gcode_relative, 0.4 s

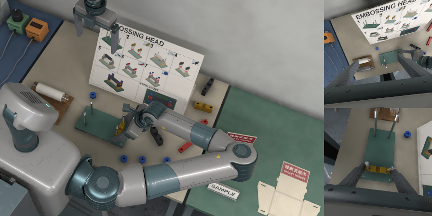R 403 -105 39, -6 49 -87, 99 11 0, 87. L 518 65 352, 0 0 -100, 0 -100 0, 128. Base. Camera -295 -490 1617, 48 16 -86, 47 -87 10

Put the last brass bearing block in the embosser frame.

T1 G91 G1 X-0.3 Y-0.4 Z26.3
